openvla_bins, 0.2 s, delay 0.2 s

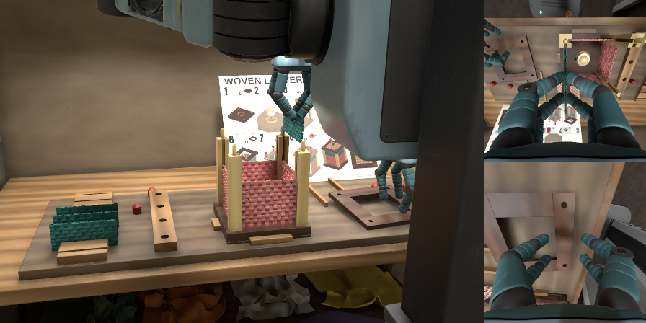R 316 75 969, -1 95 30, 33 29 -90, 46, tips 19 -31 131, 19 31 131, -19 31 131, -19 -31 131. L 98 -95 925, -1 96 29, -98 5 -19, 0, tips 18 7 131, 19 -7 131, -19 -7 131, -19 8 131. Base. Camera 414, 0 -96 -28

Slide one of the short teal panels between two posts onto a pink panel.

128 128 128 128 128 128 104 128 128 128 128 128 128 128 128 128 128 128 128 128 131 129 128 128 128 0 128 128 128 128 128 128 128 128 128 128 128 128 128 128 128
